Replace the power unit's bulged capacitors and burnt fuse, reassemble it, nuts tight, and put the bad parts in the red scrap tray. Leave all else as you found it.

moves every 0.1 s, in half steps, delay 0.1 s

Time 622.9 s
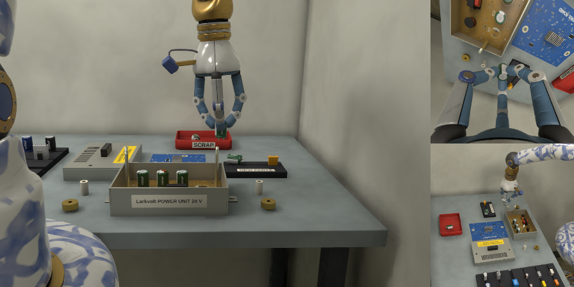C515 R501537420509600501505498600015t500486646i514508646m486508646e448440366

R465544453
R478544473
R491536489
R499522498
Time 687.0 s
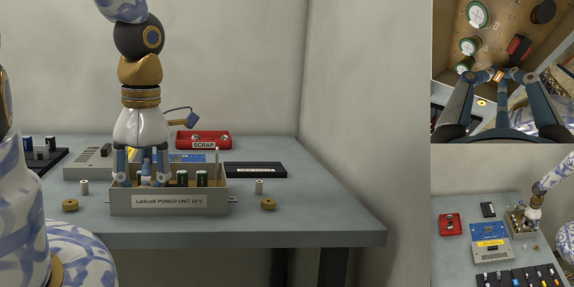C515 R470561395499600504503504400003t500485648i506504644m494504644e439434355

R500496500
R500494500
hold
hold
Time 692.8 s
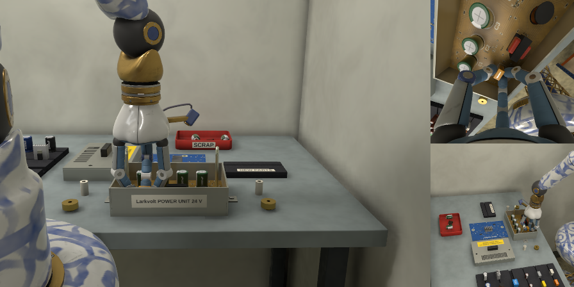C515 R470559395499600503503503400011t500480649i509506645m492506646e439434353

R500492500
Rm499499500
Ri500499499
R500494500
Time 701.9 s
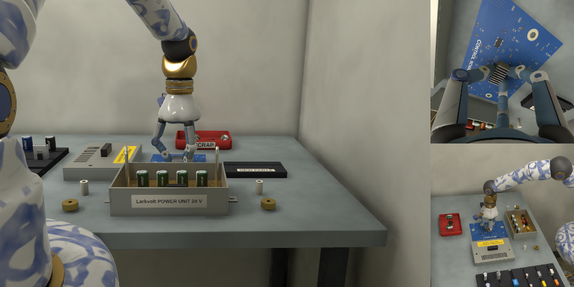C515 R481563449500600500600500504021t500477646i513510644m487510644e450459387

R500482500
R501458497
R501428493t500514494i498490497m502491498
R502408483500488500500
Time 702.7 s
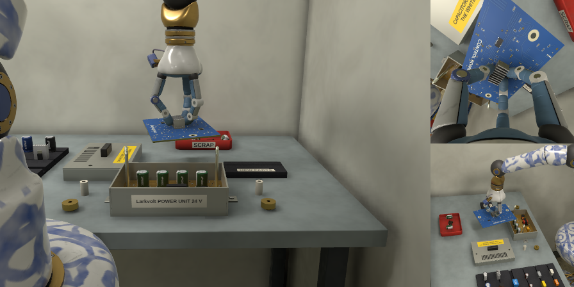C515 R482537440500600500593500536019t500477646i510510643m489510643e450445374

R517464399497394499500
R518488393497394499500i497492496m504492496
R518510393498396501500
R514526410498408501500
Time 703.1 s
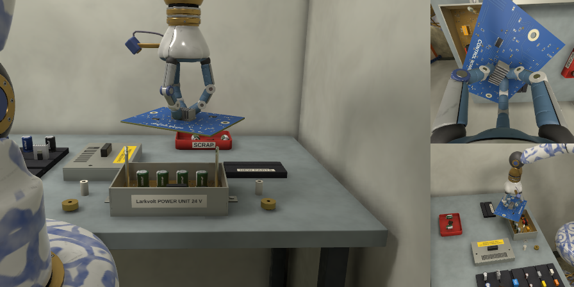C515 R486531418500600501541499591018t500477646i510510643m490510643e453434354

R508534441497430499500i495493496m505493496
R503528469497456499500
R502512487
hold
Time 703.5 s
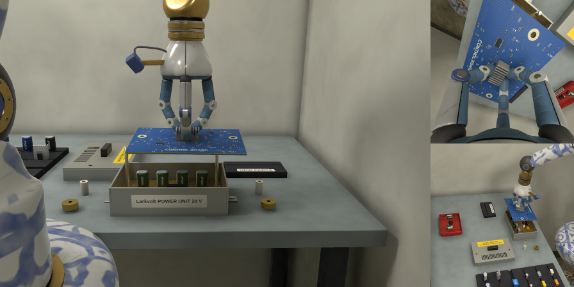C515 R487537407500600500496500600018t500477646i510510643m490510643e454431346

hold
R500500500
hold
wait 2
R484500500496500500500
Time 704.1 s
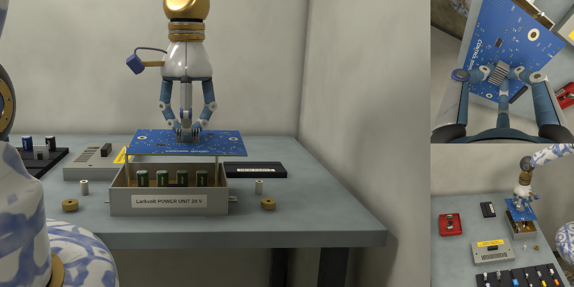C515 R488537407500600500497500600018t500477646i510510643m490510643e455431346

R469502497492500498500
R467502498492500498500
R472502499495500498500
R484502500
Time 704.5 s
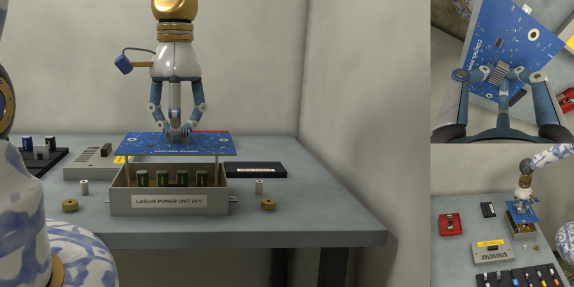C515 R482537406501600496497504600018t500477646i510510643m490510643e453431347

R495504498
R500504500
R500506500
R500506500
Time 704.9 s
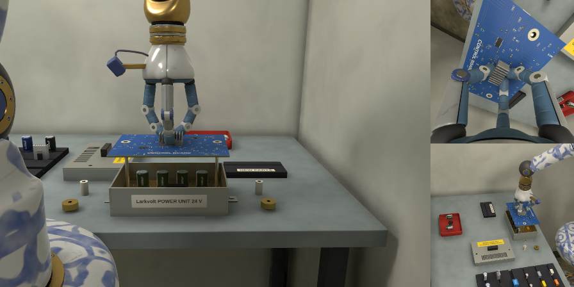C515 R480538406502600494497506600018t500477646i510510643m490510643e453431347

R502508499
R502510499
R500510500
hold
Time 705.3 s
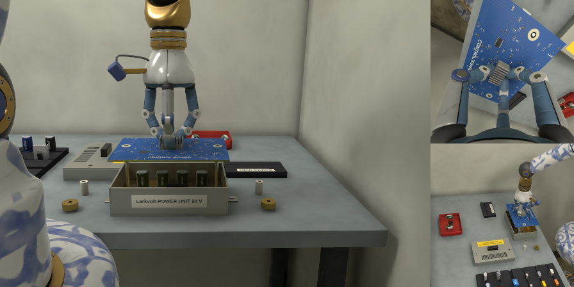C515 R481541406501600494497506600018t500477646i510510643m490510643e453432348

R500500500
hold
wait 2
R500498500499500498500
R500500500
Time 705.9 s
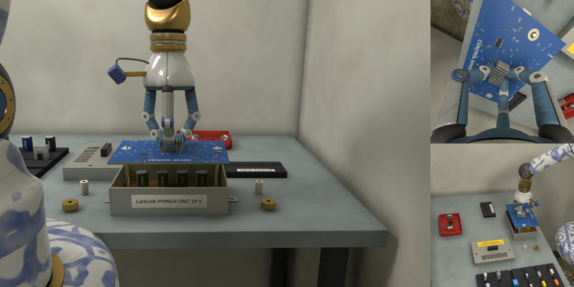C515 R480541406501600494497506600018t500477646i510510643m490510643e453432349

R500502500497500499500
R500502500
R498504501
R499506498
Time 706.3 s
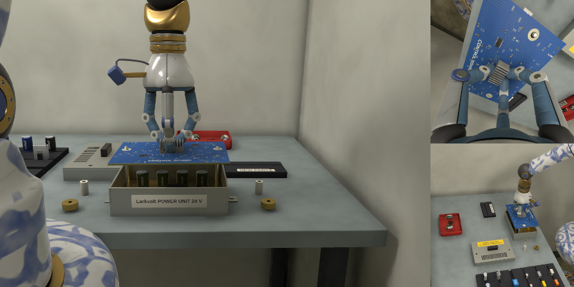C515 R481542406502600493497507600018t500477646i510510643m490510643e453432350

R500508500
R500510500
R500510500
R500510500
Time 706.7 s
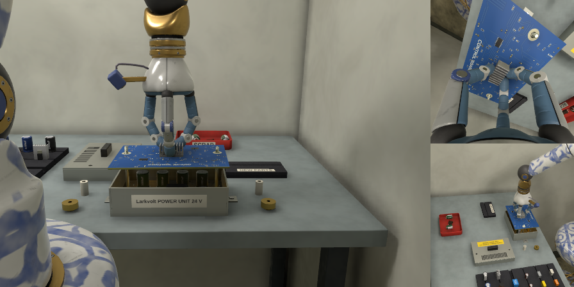C515 R480544406502600493497507600018t500477646i510510643m490510643e453433351

R500510500
R500510500
R500510500
R500510500
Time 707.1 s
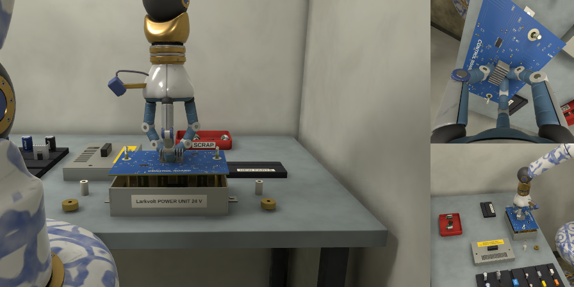C515 R480546406502600493497507600018t500477646i510510643m490510643e454433352

R500510500
R500510500i495493497m504492497
R500510500
R499510498e495502507
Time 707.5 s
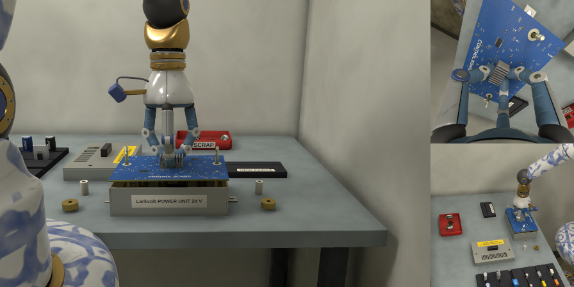C515 R480549406502600493497507600018t500477646i510510643m490510643e454434354

R499510498e495502507
R500508500t500513495i495493496m505493496e498502505
R503506501
hold
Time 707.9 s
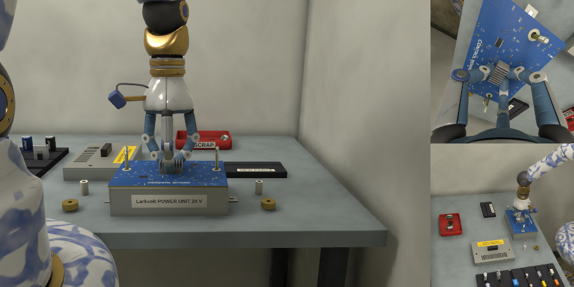C515 R480551406502600493497507600018t500477646i510510643m490510643e453435356

R500502500
hold
hold
R500498500
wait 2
R500500500
Rt500510496i497495498m503495498
R500502500t500503499i499498499m501498499
Rt500499500i501500500m499500500
R499502498t500499500i501501500m499500500
Rt500498500i502501500m498501500
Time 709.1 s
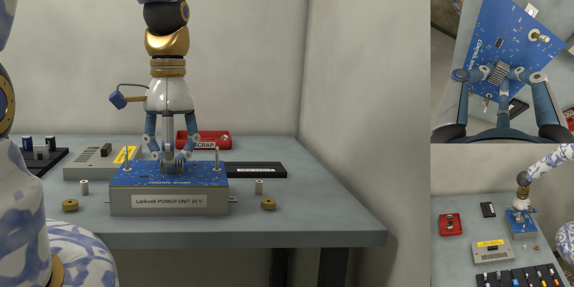C515 R480551406502600493497507600019t500476647i510510642m490510642e453435356

Rt500498500i503501500m497501500
Rt500495499i508503501m492503501
Rt500494500i512504503m487504503
Rt500496500i512503503m488504503
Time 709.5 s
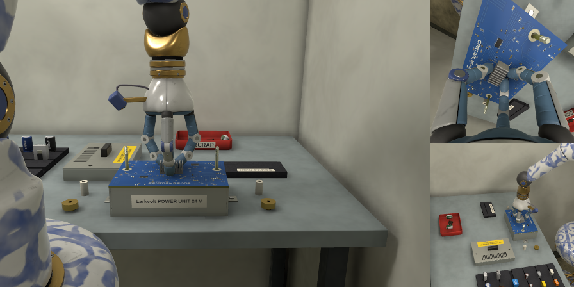C515 R480552406502600493497507600026t500473646i513512643m487512643e453435356

Ri509502503m491502503
Ri506501502
Ri506502502
R500500500i506502502m497501501
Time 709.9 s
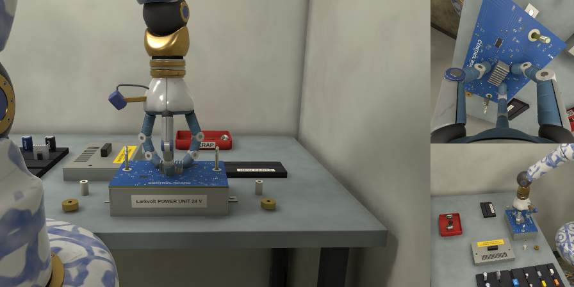C515 R480551406502600493497507600042t500469647i523514645m475515646e453435356

R500490500i507502502
R503476501
R515454503502500499500i501501500
R532440505503500501500i498500500m500499500
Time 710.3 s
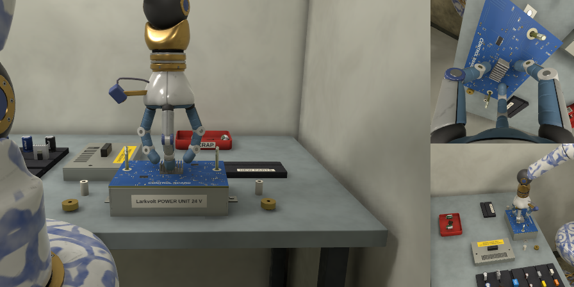C515 R481548406502600493497507600048t500469647i529516647m473516647e453434354

R557444507
R579458511503500501500
R593478515504500503500
R597496514
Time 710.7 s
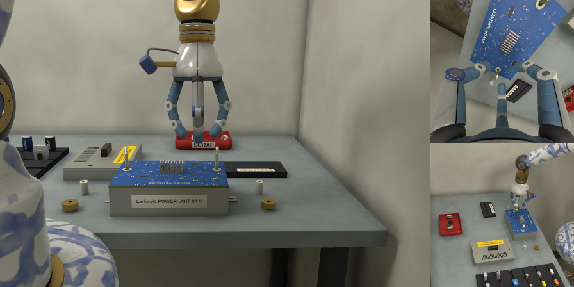C515 R495537408501600496497504600047t500469647i527516647m473515647e456433351

R596518515503500501500m500501500
R590538514504500500500
R572558510504500500500
R552572507504500500500
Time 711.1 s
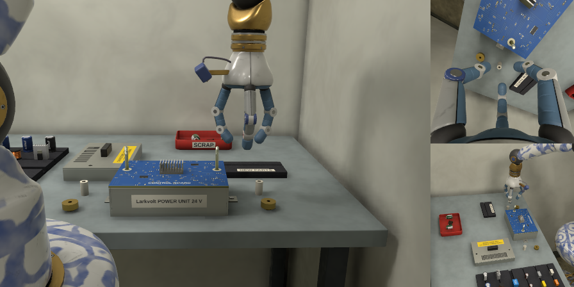C515 R515542412500600498497502600047t500469647i527516647m473516647e466439360

R531566506
R513550502503500498500
R500528500
hold
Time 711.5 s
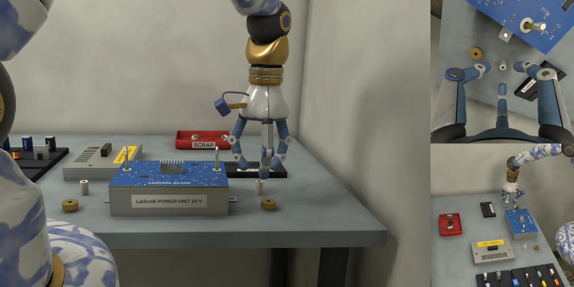C515 R521555413500600500496500600047t500469647i527516647m473516647e473445366

hold
R500500500
hold
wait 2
R498508501t500505500i495497500m505497500
